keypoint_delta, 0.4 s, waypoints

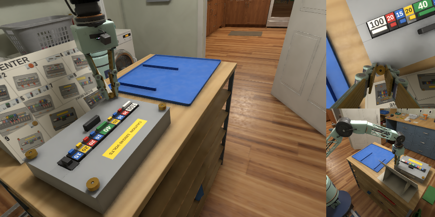R -232 327 643, 0 100 0, -83 0 -56, 24. Base. Camera 1312, -5 55 83, 100 9 0

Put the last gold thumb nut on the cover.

R500500500509500506491500494 B500500500
